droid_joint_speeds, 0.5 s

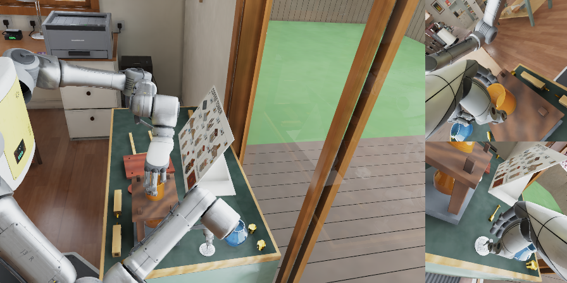R joints 36 39 -23 97 76 -83 -38, 643 -214 65, 0 0 -100, 22 98 0, 19, tips 16 33 134, 26 68 135, 7 69 135, -11 43 72. L joints 68 32 -58 117 87 -69 -13, 488 -89 189, 0 0 -100, 26 97 0, 53, tips 13 -14 134, 25 -83 135, 6 -84 135, -11 -47 60. Torso joints 722. Base. Camera 452 -827 866, 22 79 -57, 97 -21 9

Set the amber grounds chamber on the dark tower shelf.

[-0.02, -0.02, -0.02, -0.04, -0.01, 0.04, -0.05, 0.97, 0.002, 0.012, 0.000, 0.000, -0.015, 0.000, 0.000, -0.013, 0.000, 0.000, 0.000, 0.000, 0.07, 0.02, 0.06, 0.01, 0.09, -0.04, 0.03, 0.33, -0.003, 0.018, 0.000, 0.000, -0.021, 0.000, 0.000, -0.022, 0.000, 0.000, 0.002, 0.010, 0.000, 0.000, 0.000, 0.000]
